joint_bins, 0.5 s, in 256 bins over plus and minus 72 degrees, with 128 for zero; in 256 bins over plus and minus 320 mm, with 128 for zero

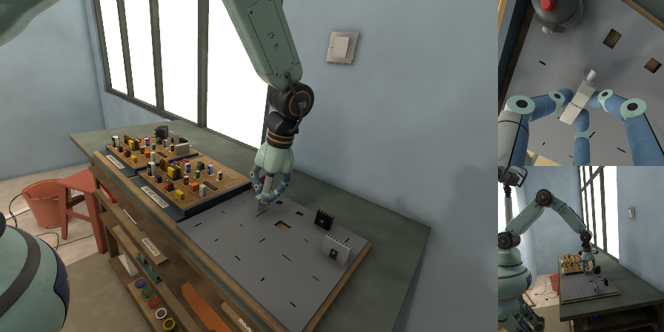R joints 14 38 98 12 39 67, 493 -103 875, 0 10 -99, -1 -99 -10, 16, tips 0 -19 146, 11 8 146, -13 9 145. Torso joints 291. Base. Camera 64 -404 1197, 69 59 -42, 68 -73 9

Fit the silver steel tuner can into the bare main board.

112 120 126 124 136 148 3 128 128 128 128 128 128 128 128 128 128 128 128 128
